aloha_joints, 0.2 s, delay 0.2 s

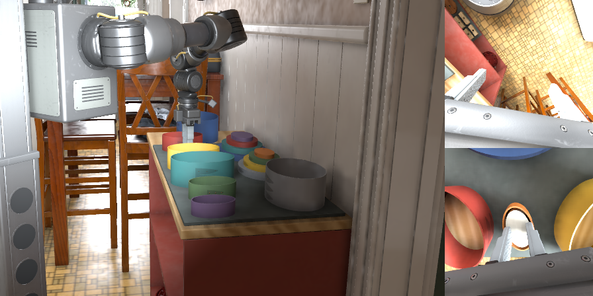R joints 97 10 -115 89 -67 6 21, 536 -95 57, 0 0 -100, -52 -85 0, 25. L joints -35 136 34 121 -61 25 155, 439 371 249, 0 0 -100, 0 100 0, 110. Torso joints 674. Base. Camera -827 -1120 451, 82 53 -23, 55 -84 2
[-0.616, 2.377, 0.598, 2.118, -1.061, 0.433, 2.710, 1.00, 1.686, 0.170, -1.999, 1.561, -1.162, 0.113, 0.368, 0.23, 0.674, 0.000, 0.000, 0.000]

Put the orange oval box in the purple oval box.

[-0.617, 2.377, 0.598, 2.116, -1.061, 0.433, 2.709, 1.00, 1.819, 0.125, -1.956, 1.647, -1.202, 0.219, 0.103, 0.27, 0.674, 0.000, 0.000, 0.000]
